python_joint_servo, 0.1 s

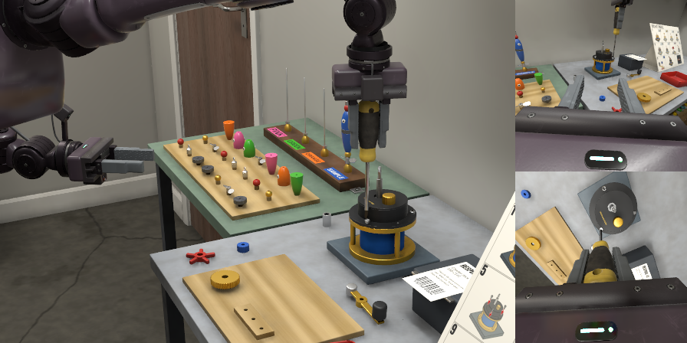R joints 134 71 -138 93 -83 13 -116, 445 -463 236, 0 0 -100, 68 -73 0, 33. L joints -28 31 -38 121 -13 11 1, 297 -77 159, 50 -87 1, -87 -50 0, 49. Torso joints 781. Base. Camera -629 -1207 693, 69 63 -36, 67 -75 -4
right.servo_j([2.338, 1.235, -2.416, 1.625, -1.455, 0.225, -2.018])
right.gripper.move(0.033)
left.servo_j([-0.487, 0.533, -0.656, 2.105, -0.232, 0.187, 0.025])
left.gripper.move(0.049)
torso.move(0.781)
base.move(0.000, 0.000, 0.000)

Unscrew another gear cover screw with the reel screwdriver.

right.servo_j([2.320, 1.256, -2.377, 1.638, -1.473, 0.201, -1.509])
right.gripper.move(0.000)
left.servo_j([-0.487, 0.533, -0.656, 2.104, -0.232, 0.189, 0.025])
